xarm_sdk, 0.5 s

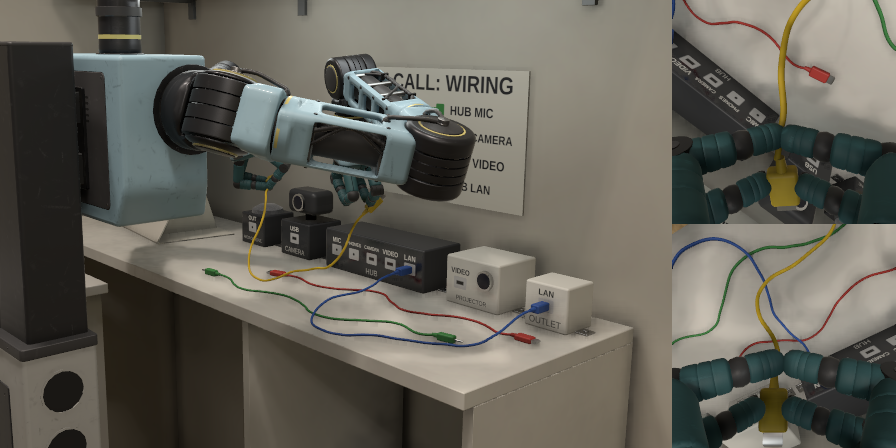R 400 -134 1031, 13 7 -99, 44 89 12, 0, tips 19 -7 107, 19 7 106, -19 6 108, -19 -21 108. L 415 115 1029, 40 -16 -90, -51 78 -36, 0, tips 19 4 108, 19 -6 110, -19 -16 108, -19 15 107. Base. Camera -564 -1172 1297, 65 73 -20, 75 -66 0
right.set_servo_cartesian([399.9, -133.9, 1030.5, 173.1, 4.9, 153.2])
right.set_gripper_position(0)
right.move_thumb(18.6, -6.7, 106.7)
right.move_index(18.6, 6.6, 105.7)
right.move_middle(-18.6, 6.0, 108.0)
right.move_ring(-18.6, -20.5, 108.3)
left.set_servo_cartesian([414.9, 115.0, 1029.1, -158.4, 13.4, -141.8])
left.set_gripper_position(0)
left.move_thumb(18.6, 4.3, 107.5)
left.move_index(18.6, -6.3, 109.5)
left.move_middle(-18.6, -15.5, 108.3)
left.move_ring(-18.6, 14.8, 107.3)
base.move(0.0, 0.0, 0.0)

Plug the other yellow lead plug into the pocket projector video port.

right.set_servo_cartesian([402.1, -207.1, 1010.1, 178.1, 4.0, 169.2])
right.move_thumb(18.5, -5.7, 105.3)
right.move_index(18.6, 4.6, 103.4)
right.move_middle(-18.6, -0.2, 102.9)
right.move_ring(-18.6, -13.0, 103.8)
left.set_servo_cartesian([393.5, -15.0, 1028.1, -157.6, 14.9, -161.1])
left.set_gripper_position(3)
left.move_thumb(18.6, -8.3, 95.9)
left.move_index(18.6, 13.1, 88.9)
left.move_middle(-18.6, 4.3, 91.1)
left.move_ring(-18.6, -3.9, 91.1)
base.move(0.0, -0.1, 0.0)
